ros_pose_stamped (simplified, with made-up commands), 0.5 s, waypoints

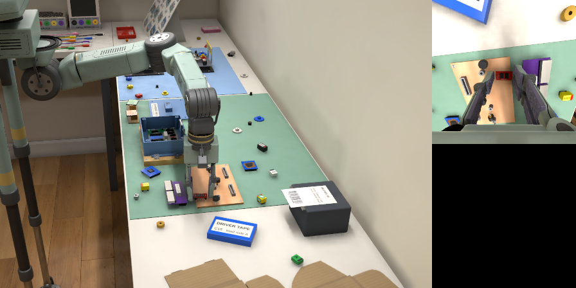R 629 -405 814, 0 0 -100, -99 11 0, 39. Base. Camera 437 -1542 1578, 17 86 -48, 98 -19 2
pose: {position: {x: 0.6290, y: -0.4048, z: 0.8137}, orientation: {x: 0.666, y: -0.746, z: 0.002, w: 0.000}}
gripper: {position: 0.0390}
base: {forward: 0.0000, left: 0.0000, turn_left: 0.000}

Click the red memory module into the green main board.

pose: {position: {x: 0.6293, y: -0.4047, z: 0.8114}, orientation: {x: 0.666, y: -0.746, z: 0.003, w: 0.000}}
gripper: {position: 0.0210}
base: {forward: -0.0001, left: 0.0000, turn_left: 0.000}
